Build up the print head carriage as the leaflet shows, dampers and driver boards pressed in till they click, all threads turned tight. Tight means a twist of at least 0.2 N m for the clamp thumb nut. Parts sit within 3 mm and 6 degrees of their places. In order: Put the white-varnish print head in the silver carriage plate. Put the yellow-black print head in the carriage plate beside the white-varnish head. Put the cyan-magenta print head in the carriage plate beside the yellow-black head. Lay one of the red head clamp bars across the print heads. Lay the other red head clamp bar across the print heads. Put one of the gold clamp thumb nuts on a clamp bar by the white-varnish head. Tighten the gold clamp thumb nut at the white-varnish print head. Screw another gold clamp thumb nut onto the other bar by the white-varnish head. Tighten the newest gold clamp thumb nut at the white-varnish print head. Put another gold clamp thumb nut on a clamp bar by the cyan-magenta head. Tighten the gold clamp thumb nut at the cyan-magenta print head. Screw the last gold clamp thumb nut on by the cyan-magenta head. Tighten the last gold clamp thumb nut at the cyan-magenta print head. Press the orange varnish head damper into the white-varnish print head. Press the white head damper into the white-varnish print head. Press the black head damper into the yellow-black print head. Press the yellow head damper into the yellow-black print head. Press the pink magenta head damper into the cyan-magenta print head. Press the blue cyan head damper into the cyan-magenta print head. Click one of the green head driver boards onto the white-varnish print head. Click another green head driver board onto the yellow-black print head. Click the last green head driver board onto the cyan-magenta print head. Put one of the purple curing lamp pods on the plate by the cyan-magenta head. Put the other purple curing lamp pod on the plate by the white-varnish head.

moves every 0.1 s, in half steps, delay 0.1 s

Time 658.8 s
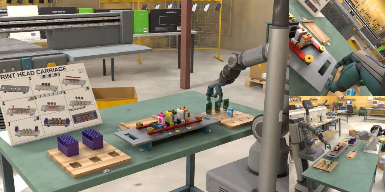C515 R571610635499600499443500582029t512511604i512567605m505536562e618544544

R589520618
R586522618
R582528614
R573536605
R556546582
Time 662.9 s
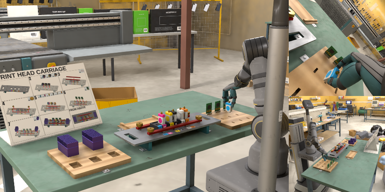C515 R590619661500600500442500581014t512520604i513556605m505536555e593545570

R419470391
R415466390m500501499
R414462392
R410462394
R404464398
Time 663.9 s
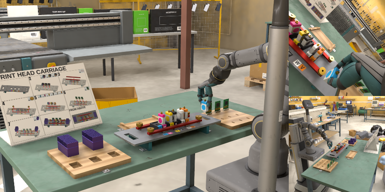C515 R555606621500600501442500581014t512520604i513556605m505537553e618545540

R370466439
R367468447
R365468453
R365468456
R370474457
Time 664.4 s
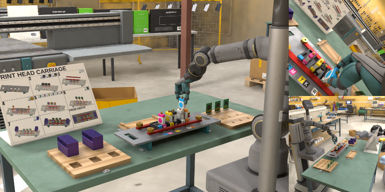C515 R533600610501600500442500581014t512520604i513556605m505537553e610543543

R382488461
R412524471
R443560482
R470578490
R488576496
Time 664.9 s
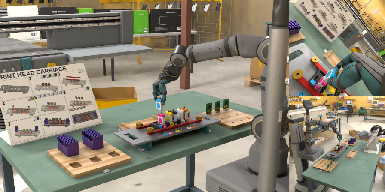C515 R509600602500600500442500581014t512520604i513556605m505537553e598542552

R496556499
R500536503
R500520503
R500508503t504526490i504474489
hold
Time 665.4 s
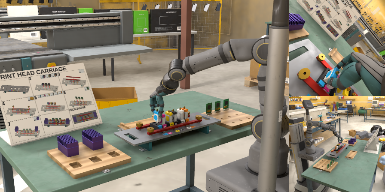C515 R507611601500600500442500581014t512520604i513556605m505537553e595542555

R502500501
hold
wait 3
R502498504
hold
hold
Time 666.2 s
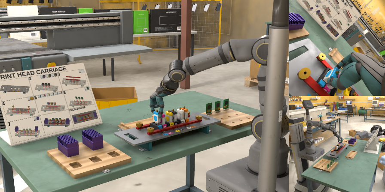C515 R507611601500600500442500581014t514520604i513556605m505537553e595542555

R502500501
hold
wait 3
R500504503501500498500
R500508503502500497500
R500510503
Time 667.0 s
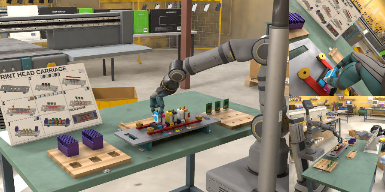C515 R507611601500600500442500581014t514520604i513556605m505537553e595542555

R500510503
R500510503
R502510501
hold
hold
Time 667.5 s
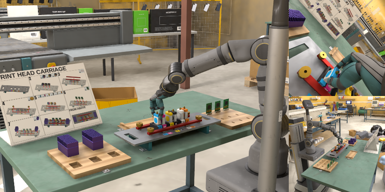C515 R507614602501600501442500581014t514520604i513556605m505537553e594542556

hold
hold
R499502502t503534486i506466483
R499506502t504535484i507465481
R499510502t504536484i507464481
R502514501i507465481
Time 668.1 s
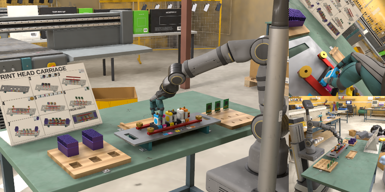C515 R507615602501600501442500581014t514520604i512556605m505537553e594542556

R502516501
R502520501498500499500
R502522501
hold
hold
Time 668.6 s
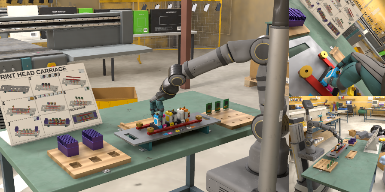C515 R507615602501600501442499581014t513520604i513556605m505537553e594542556

hold
R502510501498500499500t502528490i505472488
R499502502t501510498i502490498
R499500502t500499500i500501500
R499498502t500499500
R500484500t500499500i500501500
R503464500t500498500i500501500
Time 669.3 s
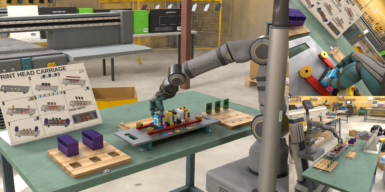C515 R507615602501600500442500581017t513518604i512558605m505537553e594543556

R515444496t500495500i500505500m500500501
R534436491t500492500i500510500m500499505
R564442478t500494500i501511499m500500505
R594456466i500505500m500500505
R617474458m500500505
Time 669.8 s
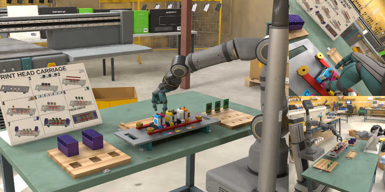C515 R511606600501600501442500581028t513512604i513567605m505537557e599542551

R623486460i500498500
R598494486m500500503
R560498520
R502502554
R456502575
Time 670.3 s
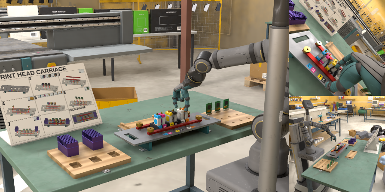C515 R531602595500600501441500581029t513510604i513567605m505537562e616545537

R428506581500500500500t500501500
R422510579
R435516563
R452518547
R469516527
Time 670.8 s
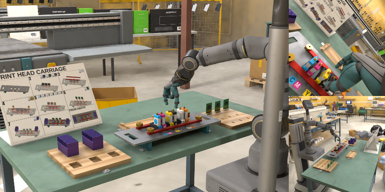C515 R520604609501600500441501581029t513511604i513567605m505537562e603542549

hold
R495504506
hold
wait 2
Rt500498501i501503501m500500504
Rt500491501i502511501m499504519
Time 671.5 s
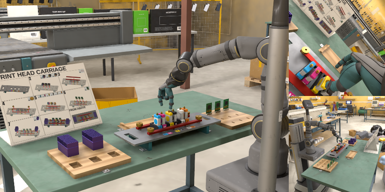C515 R516606612501600501441500581029t513511604i513567605m505537562e599542553

Rt500484500i504516500m499524537
Rt500482498i505515499m499545537
Rt500486498i505511498m500544523
Rm502533507
Ri502503499
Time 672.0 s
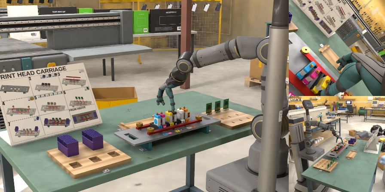C515 R516606612501600501441500581075t513493604i518586605m504574605e599542553

hold
hold
R519498502t500503501i500494501m500498500
R542498501t500508501i500488501m500492500
R575496504t500511501i500486501m500489500
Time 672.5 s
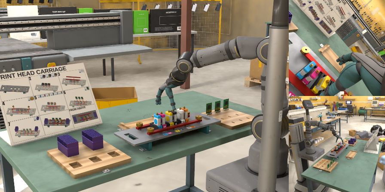C515 R517606612501600501441500581081t513490603i520587605m506589606e600542552

R602494507t500512501i500488500m500489500
R625492514t500512500i500489500m500489500
R640492523t500511500i500489500m500488500e580514448
R645492537497500500500t500511500i500488500m500488500
R643492553t500511500i500488500m500488500
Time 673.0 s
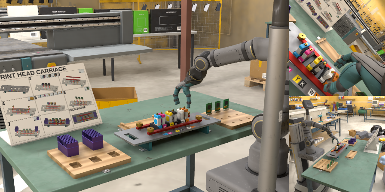C515 R536604614500600501441499581050t513507605i520568605m505572606e611543543

R633492573t500510500i500494500m500487500
R617492594t500510500i500495500m500494500
R596494615t500503500i500497500m500494500
R574494634t500504500
R552494647t500503499i500497499m500497499
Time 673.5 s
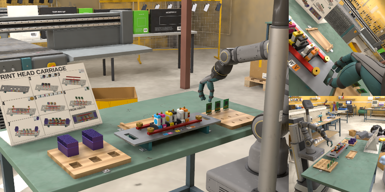C515 R561603628499600499441500581024t513520605i520556606m505557606e618544543

R535496652t501512497i499494498m500494497
R524504654t500502499i500499499m500499499
R517516653t500500501i500502501m500501501
R513540638
R511566618
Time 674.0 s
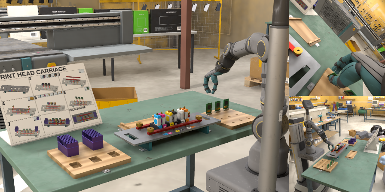C515 R569603657500600498441501581015t513526604i520553605m506553604e599542562

R507580583
R505578549
R502562524500502503500
R501540508
hold
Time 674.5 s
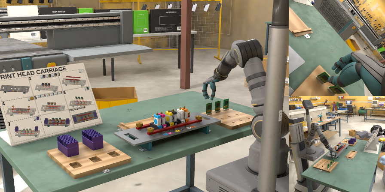C515 R571616673500600499441501581018t513524605i520555606m505554606e587549578

R499510502
hold
hold
R500500500
hold
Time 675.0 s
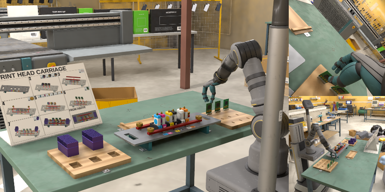C515 R570618673499600499442500581018t513524605i520555606m505554606e587549579

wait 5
R498508499t500507500i500494500m500494500
R498516499501500498500
R498522499t500507500i500493500m500494500
R500522500t500506499i500493499m500494499
R500516500t500506500i500493500m500494500
R502510501t500505500i500494500m500494500
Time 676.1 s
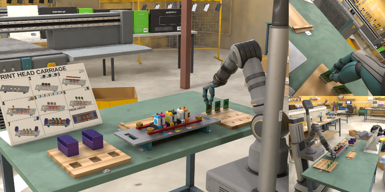C515 R570621673500600500442500581003t513532605i520547606m506547606e586550579

Rt500506498i499497499m500498499
Rt501512494i498496497m499497497
Rt502518491i498494496m499495495
Rt502516493m499494496
Ri498492497m499492497
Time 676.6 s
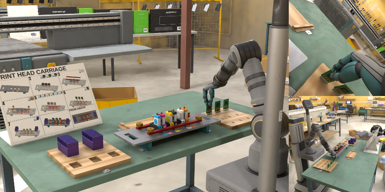C515 R570622673500600500442500581000t513535604i520545605m505545605e586550580

R502500501
R502492501
R500482500
R498460493
R494440481502500501500
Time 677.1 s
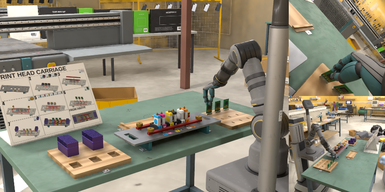C515 R570621673500600500442500581000t512535604i519544605m504545605e586550579

R487430455
R479432429503502502500
R471440403503502502500
R464450385503502502500
R457456375503502502500
